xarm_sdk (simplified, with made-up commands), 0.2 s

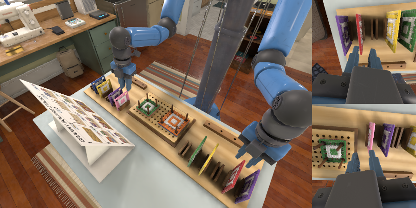R 595 -167 150, 10 -1 -99, 26 -97 4, 24. L 594 371 170, 10 1 -99, -26 -97 -3, 24. Base. Camera 891 278 634, -48 -43 -77, -64 76 -2
right.set_servo_cartesian([595.4, -167.2, 149.8, 177.8, -5.5, 15.2])
right.set_gripper_position(215)
left.set_servo_cartesian([594.2, 371.0, 170.0, -178.0, -5.7, -15.1])
left.set_gripper_position(215)
base.move(0.0, 0.0, 0.0)

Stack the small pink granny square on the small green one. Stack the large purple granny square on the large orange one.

right.set_servo_cartesian([609.8, -178.3, 146.4, 179.3, -2.6, 6.6])
left.set_servo_cartesian([608.3, 402.0, 166.7, -179.3, -2.8, -7.0])
base.move(0.0, -0.1, 0.0)
